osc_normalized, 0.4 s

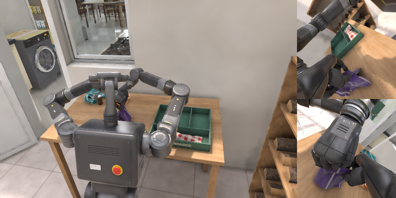R 507 88 882, -8 -1 -100, -1 100 0, 0, tips 17 40 123, 19 54 124, 7 45 63, -10 43 56, -22 42 51. L 436 87 884, 20 0 -98, 1 100 0, 0, tips 16 -40 123, 18 -55 124, 7 -45 63, -10 -43 56, -22 -42 51. Base. Camera -551 -347 1605, 82 21 -53, 20 -98 -6

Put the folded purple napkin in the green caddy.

[0.000, -0.111, 0.221, 0.000, 0.000, 0.000, 1.00, 0.000, 0.000, 0.000, 0.000, 0.000, 0.000, 0.000, 0.000, 0.000, 0.000, 0.000, 0.000, 0.000, 0.000, 0.000, 0.002, -0.116, 0.211, 0.000, 0.000, 0.000, 1.00, 0.000, 0.000, 0.000, 0.000, 0.000, 0.000, 0.000, 0.000, 0.000, 0.000, 0.000, 0.000, 0.000, 0.000, 0.000, 0.000, 0.000, 0.000]
